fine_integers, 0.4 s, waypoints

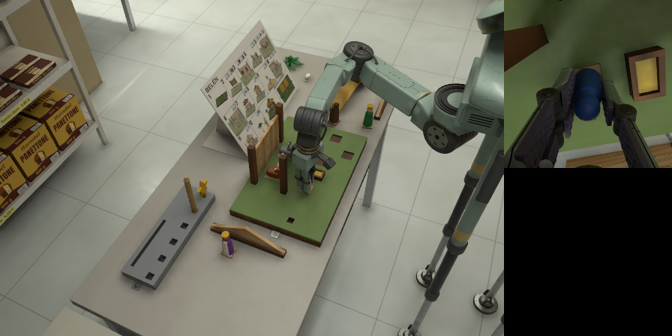R 566 213 66, 0 0 -100, -24 -97 0, 25. Base. Camera 247 1063 1142, 34 -58 -74, -89 -44 -7
56563,21265,6595,-31154,3747,-38,2535,0,0,0

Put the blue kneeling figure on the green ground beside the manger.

56565,21289,6108,-31141,3756,-49,0,3,-1,0
